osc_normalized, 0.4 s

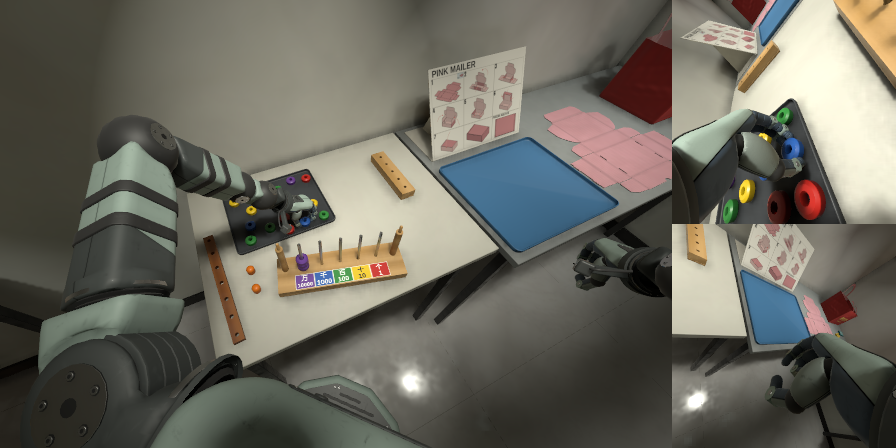R 478 -309 237, 0 0 -100, 99 -14 0, 9, tips 15 24 91, 15 55 91, 5 37 62, -9 34 55. L 548 286 22, 0 0 -100, -87 49 0, 26, tips 13 -20 104, 20 -58 105, 5 -59 105, -8 -34 54. Base. Head 21 54. Camera 123 26 693, 54 20 -81, 35 -94 0

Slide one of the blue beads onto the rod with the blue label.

[-0.001, 0.001, 0.000, 0.000, 0.000, 0.000, 0.77, 0.000, 0.000, 0.000, 0.000, 0.000, 0.000, 0.000, 0.000, 0.000, 0.000, 0.000, 0.000, -0.175, -0.155, 0.395, -0.002, 0.001, -0.064, 0.72, 0.005, 0.012, 0.003, 0.000, 0.000, 0.000, 0.000, 0.000, 0.000, 0.000, 0.000, -0.010, 0.000, 0.000, 0.000, 0.000, 0.000]
